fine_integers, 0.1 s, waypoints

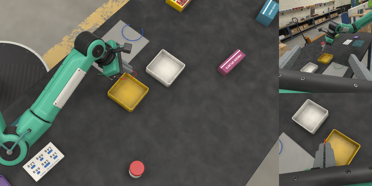R 641 -212 132, 60 8 -80, 14 -99 0, 2. L 572 195 347, 2 -100 -7, -92 0 -39, 110. Camera 575 -796 1235, 9 41 -91, 100 1 10
64142,-21217,13195,-29292,-2015,-9852,171,57192,19470,34701,10534,-15552,14734,11000

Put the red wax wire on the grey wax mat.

63564,-19032,13985,-29315,-2001,-9766,359,57289,19403,34668,10529,-15558,14741,11000
